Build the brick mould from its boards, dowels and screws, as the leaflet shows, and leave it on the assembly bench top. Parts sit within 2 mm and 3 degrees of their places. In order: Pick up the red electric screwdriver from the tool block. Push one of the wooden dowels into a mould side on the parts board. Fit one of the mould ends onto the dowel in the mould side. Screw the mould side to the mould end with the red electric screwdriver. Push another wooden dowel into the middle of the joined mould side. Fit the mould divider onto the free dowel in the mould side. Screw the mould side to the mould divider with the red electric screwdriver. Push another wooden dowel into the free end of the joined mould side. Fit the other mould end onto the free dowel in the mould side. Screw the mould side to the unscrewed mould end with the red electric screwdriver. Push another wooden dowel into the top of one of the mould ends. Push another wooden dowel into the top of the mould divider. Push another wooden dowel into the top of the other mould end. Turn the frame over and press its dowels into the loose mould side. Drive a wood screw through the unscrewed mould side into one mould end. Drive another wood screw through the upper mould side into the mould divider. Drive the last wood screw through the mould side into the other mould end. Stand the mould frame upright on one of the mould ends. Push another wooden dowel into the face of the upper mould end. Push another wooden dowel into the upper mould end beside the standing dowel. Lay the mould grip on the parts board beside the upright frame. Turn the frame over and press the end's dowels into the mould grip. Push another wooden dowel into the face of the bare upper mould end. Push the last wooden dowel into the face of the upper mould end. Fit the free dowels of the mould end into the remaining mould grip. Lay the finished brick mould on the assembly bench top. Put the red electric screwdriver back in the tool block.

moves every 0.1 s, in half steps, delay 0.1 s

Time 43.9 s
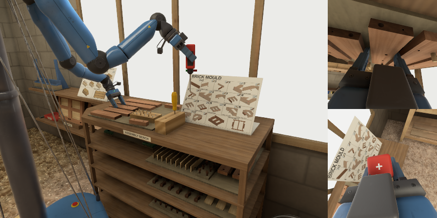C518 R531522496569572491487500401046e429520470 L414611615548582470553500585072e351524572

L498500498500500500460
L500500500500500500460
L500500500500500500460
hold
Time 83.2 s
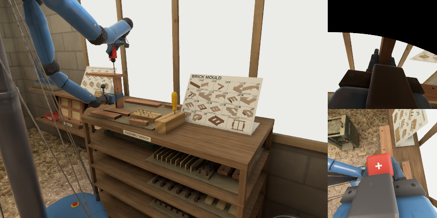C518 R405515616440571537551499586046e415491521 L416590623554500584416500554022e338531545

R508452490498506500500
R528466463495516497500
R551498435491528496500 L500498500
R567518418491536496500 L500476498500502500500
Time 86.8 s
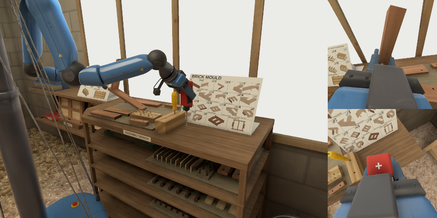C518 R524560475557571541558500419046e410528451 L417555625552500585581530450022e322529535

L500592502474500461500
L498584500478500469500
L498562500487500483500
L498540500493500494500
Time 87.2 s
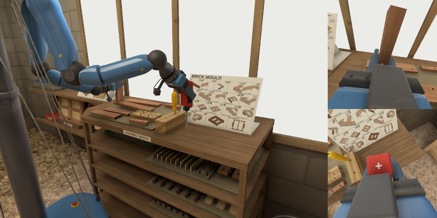C518 R524560475557571541558500419046e411528451 L417573625553500585585504447022e329530540

L498524500497500497500
L498514500
L498506500
hold
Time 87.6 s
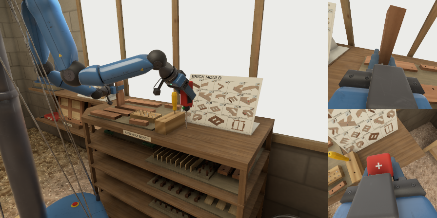C518 R524560475557571541558500419046e411528451 L417576626552500585585501448022e331530541

hold
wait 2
R504478517500506500500 L500500500500500500528
R510458537500514502500
R515440552500518502500 L500496502
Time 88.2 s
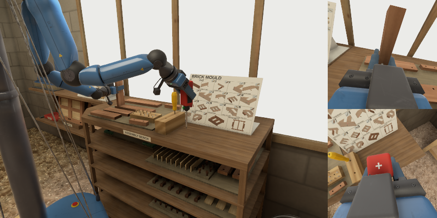C518 R524557478558572539555500417046e412528452 L417577625552500585585500448022e331531541

R519432562500522500500 L497498497
R521428564500522498500 L481500473
R517430563500522498500 L468500450500500500469
R515438554500520498500 L462500432500500502500
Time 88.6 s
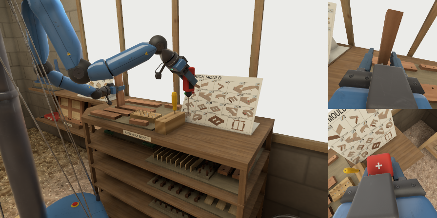C518 R529543491563572529541500409046e418526458 L415576622552500585585501448050e326530538

R511448541500514498500 L470500422499502506500
R506470522502508500500 L500502414494506517500
L534506409490510528500
L561510409486516534500
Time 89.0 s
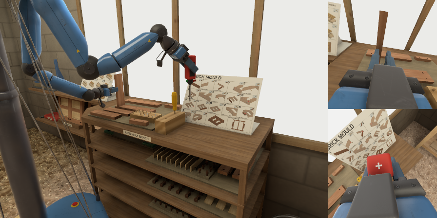C518 R531534499566571523532500405046e422524462 L412577604554508584583507445019e315528539

L573514411482518537500
L583518422475518538500
L588524433472518537500
L594526443468520534500
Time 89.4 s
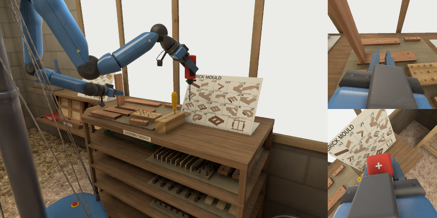C518 R531535499566571523532500405046e422524462 L428581586558536573572519433019e322530543

L593526451466520534500
L590526452466520534500
L589526450465520531500
L589526450465520531500
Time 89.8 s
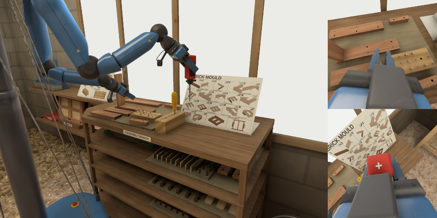C518 R531535499566571523532500405046e422524462 L449587575554566552557517420019e342530543

L587524449465522531500
L582522452465522527500
L571522458468518524500
L547532471478512516500
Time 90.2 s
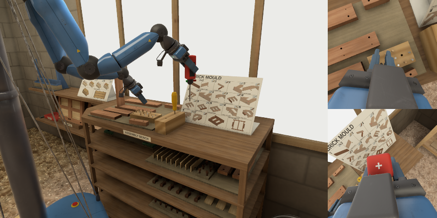C518 R531535499566572523532500405046e422524462 L468592565544587525541505409019e366525545

L522542484488506508500
L506530493495504503500
hold
L496500499500500500500
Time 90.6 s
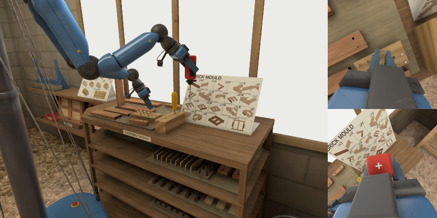C518 R531535499566572523532500405046e422524462 L473599562539591515536500407019e374521546

L496500499
hold
hold
hold
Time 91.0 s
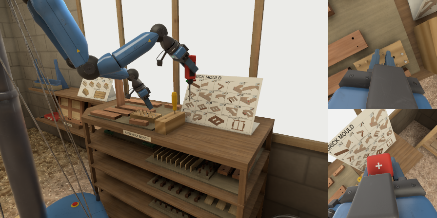C518 R531535499566571523532500405046e422524462 L473599562539591516537500407019e373521546

L502512498
L505522495
L505524495
L502520498
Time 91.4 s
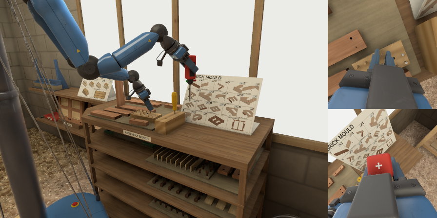C518 R531535499566571523532500405046e422524462 L473602561539591516537500407019e376520546

L498512500
hold
hold
L498498500500500500481
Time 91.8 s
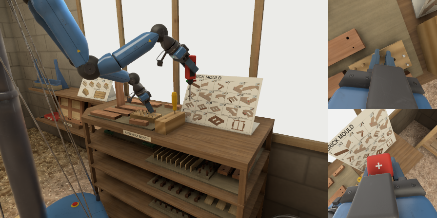C518 R531535499566572523532500405046e422524462 L474605561539591516537500407019e377520546

hold
hold
hold
hold
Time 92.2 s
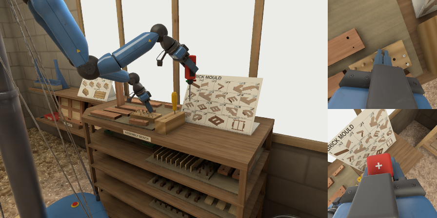C518 R531535499566572523532500405046e422524462 L473605561539591516537500407006e377520546

hold
hold
hold
R498498498498514500500 L500482500
R499498494498530502500 L500464502
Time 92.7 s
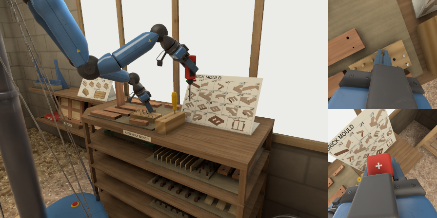C518 R531535498566572522531500405046e422524462 L473604561539591516537500407006e376520546

R499496494500540502500 L494456507
R499496494500546500500 L486456517500498500500
R499496494500544498500 L469468540500496500500
R499494494501534496500 L453482564500496500500
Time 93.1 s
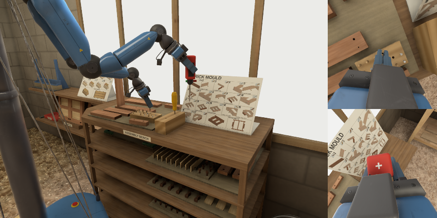C518 R531535497569572500500500400046e423523467 L472595564539591516538500407006e370523547

R499496496500520498500 L446492578500494500500
L443498584500494500500
R498496500 L444504586500494500500
L448506589502494500500
